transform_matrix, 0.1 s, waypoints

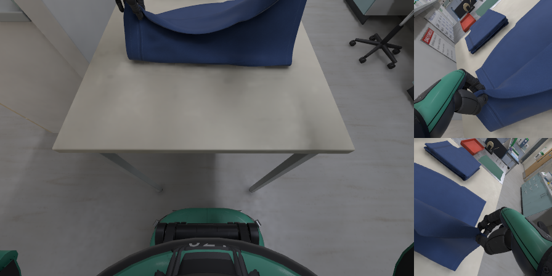R 651 -212 185, -1 0 -100, 100 0 -1, 1, tips 18 42 123, 27 57 125, 5 59 125, -13 52 122, -28 53 110. L 654 177 105, 0 1 -100, -100 0 0, 0, tips 16 -49 120, 19 -60 126, 3 -56 124, -12 -52 122, -27 -54 109. Base. Head 0 50. Camera 175 0 355, 44 0 -90, 0 -100 0
right matrix: 0.001 1.000 -0.008 0.651 1.000 -0.001 0.001 -0.212 0.001 -0.008 -1.000 0.185; gripper: 0.001; thumb: 0.018 0.042 0.123; index: 0.027 0.057 0.125; middle: 0.005 0.059 0.125; ring: -0.013 0.052 0.122; little: -0.028 0.053 0.110
left matrix: -0.003 -1.000 0.000 0.654 -1.000 0.003 0.009 0.177 -0.009 0.000 -1.000 0.105; gripper: 0.000; thumb: 0.016 -0.049 0.120; index: 0.019 -0.060 0.126; middle: 0.003 -0.056 0.124; ring: -0.012 -0.052 0.122; little: -0.027 -0.054 0.109
base: 0.000 0.000 0.000
head: 0.000 0.872

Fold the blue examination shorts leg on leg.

right matrix: 0.001 1.000 -0.008 0.650 1.000 -0.001 0.001 -0.212 0.001 -0.008 -1.000 0.185; gripper: 0.000; thumb: 0.021 0.077 0.102; index: 0.019 0.037 0.115; middle: 0.005 0.045 0.119; ring: -0.013 0.053 0.121; little: -0.028 0.055 0.110
left matrix: -0.003 -1.000 0.007 0.654 -1.000 0.003 0.010 0.177 -0.010 -0.007 -1.000 0.105; thumb: 0.021 -0.076 0.102; index: 0.020 -0.036 0.115; middle: 0.004 -0.047 0.120; ring: -0.012 -0.051 0.122; little: -0.027 -0.055 0.109
base: 0.046 0.001 -0.002
head: 0.001 0.870
